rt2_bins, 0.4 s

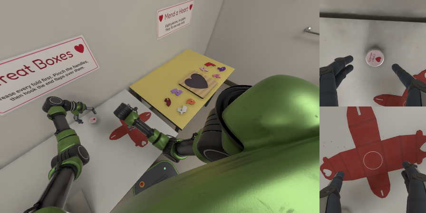R 523 -25 861, 0 0 -100, -100 6 0, 126, tips 0 -75 145, 12 74 147, -12 74 147. L 709 231 860, 0 0 -100, 23 -97 0, 88, tips 0 53 146, 12 -52 147, -12 -52 147. Base. Camera 96 -35 1570, 49 -29 -82, -51 -86 0

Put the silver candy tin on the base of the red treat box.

0 128 128 93 127 127 128 1 128 128 128 128 128 128 128 128 128 129 126 96 128 128 128 77 128 128 128 128 128 128 128 128 128 128 128 128
